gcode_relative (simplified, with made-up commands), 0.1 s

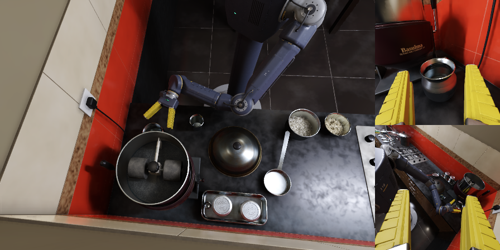R 320 -211 649, 24 84 -49, 97 -18 17, 110. L 724 -49 124, 96 24 -16, 24 -97 0, 110. Camera 892 401 1157, -24 -29 -93, -66 75 -7

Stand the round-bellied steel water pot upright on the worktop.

T1 G91 G1 X-0.1 Y0.0 Z0.0
T2 G91 G1 X-12.7 Y-2.8 Z14.4
